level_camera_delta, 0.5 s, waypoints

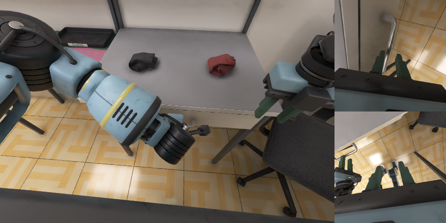R 245 271 180, 0 100 0, 96 0 -27, 40. L 25 452 245, 5 79 61, -7 61 -79, 27. Base. Head 5 55. Camera 503, 0 82 57, 100 0 0

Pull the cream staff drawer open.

R500500500 L501520518500501500500 E499500
